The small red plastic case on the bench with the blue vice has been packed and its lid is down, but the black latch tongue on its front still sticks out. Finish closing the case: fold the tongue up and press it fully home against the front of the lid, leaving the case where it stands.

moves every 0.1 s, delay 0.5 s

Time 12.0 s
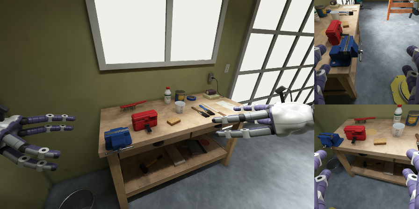C526 R586576366440546565577511563202t529383735i529616735m471616735r471384735e696629268 L398588348585541532534502406202t529617735i529383734m471383734r471617734e313635237

hold
Lt500488505i500507503m500507503r500493503
Lt500441516i500522509m500522509r500478509
Lt500392510i500571516m500571516r500429516
Lt500363482i500586511m500586511r500414511
Lt500387461i500577502m500577502r500423502
Lt500439469i500539498m500539498r500461498
Lt500467478i500515499m500508500r500491500
Lt498470479i500527496m500500499r500500499
Lt492489491i500544481m500514485r500486485
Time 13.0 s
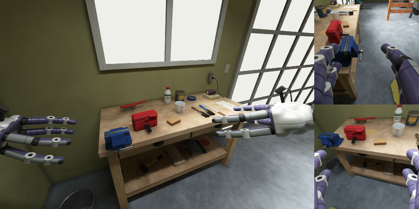C526 R586576366440546565577511563202t529383735i529616735m471616735r471384735e696629268 L398588348585542532535502406072t529527750i529429749m471429749r471571749e313635237

Lt481512499i500538456m500509459r500492459
Lt474531501i500531432m500496435r500504435
Lt478535504i500524437m500493444r500507444
Lt493517500i500504460m500495470r500505470
Lt497507500i500495488m500495489r500505488
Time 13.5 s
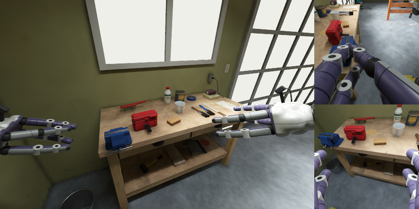C526 R586576366440546565577511563202t529383735i529616735m471616735r471384735e696629268 L398588348585541532534502406000t529467732i529451752m471484748r471516748e313635237

Lt498502500i500498495m500497494r500503494
Lt499501501i500500498
L506501504500500503500i500501498
L515501511501500507500t500499500
L526502520502500512500t500499500
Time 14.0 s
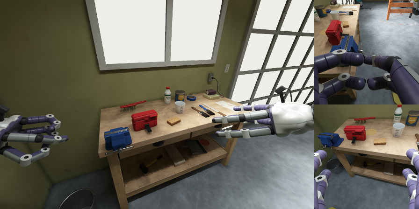C526 R586576366440546565577511563202t529383735i529616735m471616735r471384735e696629268 L398588348585542532534502406000t502500733i529482678m471484678r471516678e313635237

L534502525503500515500
L537503528503500517500t500499501
L539503528504500518500i500501499
L538504528504500518500
L538505528504499518500e523476549
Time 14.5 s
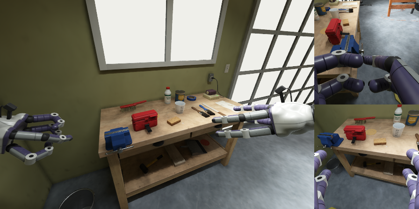C526 R586576366440547565577510563202t529383735i529616735m471616735r471384735e696629268 L402589352582547532534505406000t500502734i529481674m471482673r471518673e313633241

L539505529504499518500
L540506529505499518500
L540507528505500518500
L540508527505500519500
L538509528505499518500e538474541
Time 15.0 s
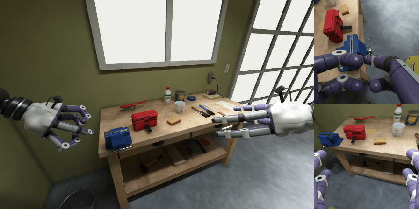C526 R586576366441547565577510563202t529383735i529616735m471616735r471384735e696628269 L421593366565569533528519406000t500500735i529482673m471482673r471518673e319619265

L539510527505499518500e541476539
L540512527505500518500e541472536
L540513527505500518500e534459531
L539514526505500518500e535457528
L537516525505500517500e536455525
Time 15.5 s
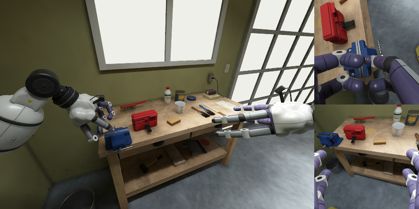C526 R586576366441547565577510563202t529383735i529616735m471616735r471384735e696628268 L440598382540584537518532407000t500500735i529482673m471482673r471518673e336605291

L532516522504500513500e533469519
L524514517504500508500
L515509510503501504500
L506504504
hold
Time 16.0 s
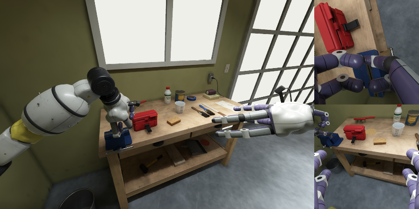C526 R586576366441547565577510563202t529383735i529616735m471616735r471384735e696628268 L459606396510590541505541409000t500500735i529482673m471482673r471518673e357586310

hold
L501502501
L508508505501500499500
L516514509502500499500
L524521512
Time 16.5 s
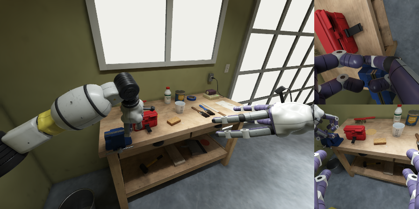C526 R586576366440547565577511563202t529383735i529616735m471616735r471384735e696629268 L468611403499590544500544410000t500500735i529482673m471482673r471518673e370577316

L527524514503500500500
L528527514504500500500
L527529514505500499500
L525530515504501499500e518518503
L522530515504501499500e517520502
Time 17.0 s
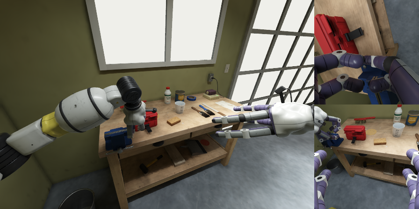C526 R586576366440547565577511563202t529383735i529616735m471616735r471384735e696629268 L472615405500589546500546411000t500500735i529482673m471482673r471518673e372579317

L518528513
L511525510
L505519508
L499514508
L496507508
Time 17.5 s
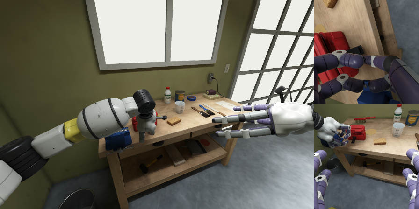C526 R586576366440547565577510563202t529383735i529616735m471616735r471384735e696629268 L486630414500587549500549413000t500500735i529482673m471482673r471518673e383585320

L495503508
L497498506
L499495503
L500490500
L500486499t500498499
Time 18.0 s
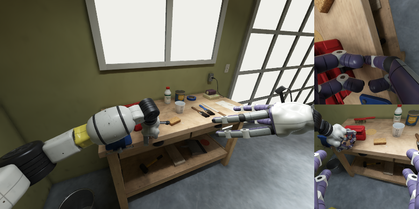C526 R586576366440547565577511563202t529383735i529616735m471616735r471384735e696629268 L490641419500586551500551414000t500500735i529482673m471482673r471518673e388591320

L500482499
L500479500e503492502
L499477502t500498499
L497479505t500498499
L495481510
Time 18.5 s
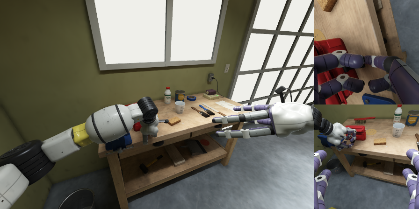C526 R586576366440546565577511563202t529383735i529616735m471616735r471384735e696629268 L489638421501586551500551414000t500502735i529482673m471482673r471518673e388590320

L494482513
L493484515t499499500
L492488515
L493492514
L494494513
